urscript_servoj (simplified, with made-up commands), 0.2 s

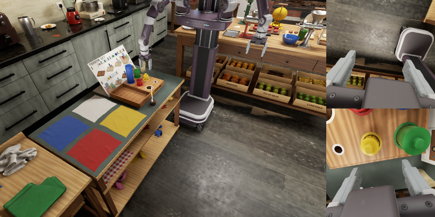R joints 15 67 32 52 1 28 -15, 507 -309 144, 2 0 -100, 0 -100 0, 80. L joints 56 8 61 79 0 33 -56, 261 486 336, 0 0 -100, 0 -100 0, 94. Torso joints 908. Base. Camera 1697 541 931, -65 -38 -66, -49 87 -2
right: servoj([0.2660, 1.1758, 0.5543, 0.9125, 0.0098, 0.4828, -0.2701])
right: rq_move(37)
left: servoj([0.9787, 0.1387, 1.0655, 1.3702, 0.0004, 0.5685, -0.9791])
left: rq_move(0)
set_torso([0.908])
set_base([0.000, 0.000, 0.0000])

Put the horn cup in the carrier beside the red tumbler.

right: servoj([0.3306, 1.0788, 0.6300, 1.0132, 0.0092, 0.4090, -0.3342])
set_base([0.000, 0.000, 0.0001])
